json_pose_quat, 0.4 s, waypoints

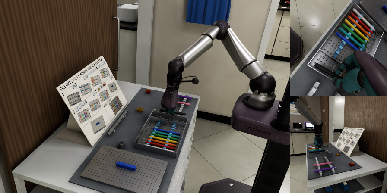R 428 177 925, 8 -45 -89, -13 88 -46, 0, tips 15 37 124, 17 58 125, 7 43 64, -9 41 58, -21 40 52. Base. Camera 58 1297 1646, 38 -79 -48, -89 -45 5
{"arm": {"position": [0.428, 0.177, 0.925], "rotation": [0.023, -0.071, 0.970, -0.233], "gripper": 0.000, "thumb": [0.015, 0.037, 0.124], "index": [0.017, 0.058, 0.125], "middle": [0.007, 0.043, 0.064], "ring": [-0.009, 0.041, 0.058], "little": [-0.021, 0.040, 0.052]}, "base": [0.000, 0.000, 0.000]}

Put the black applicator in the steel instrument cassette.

{"arm": {"position": [0.416, 0.236, 0.912], "rotation": [0.026, -0.072, 0.967, -0.242], "gripper": 0.001, "thumb": [0.016, 0.047, 0.121], "index": [0.018, 0.049, 0.122], "middle": [0.007, 0.045, 0.063], "ring": [-0.010, 0.041, 0.058], "little": [-0.022, 0.042, 0.051]}}
